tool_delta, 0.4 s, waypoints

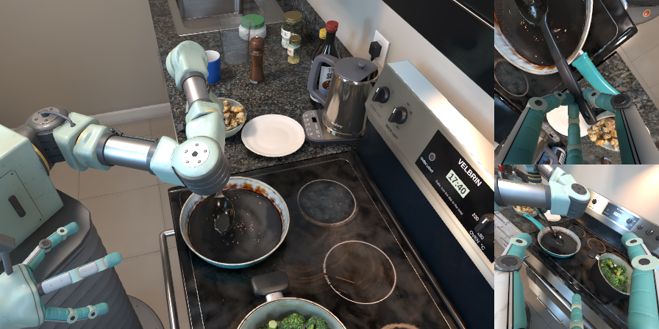R -253 578 339, 70 33 64, 62 16 -76, 142, tips 0 -82 147, 71 41 147, -71 41 147. L -92 731 797, 21 97 -6, -98 21 -5, 11, tips 0 19 147, 7 -9 144, -5 -9 142. Camera 870, -1 72 70, 100 1 0

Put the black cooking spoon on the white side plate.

R500500500 L501497488500500500489t500476487i494519490m500517495
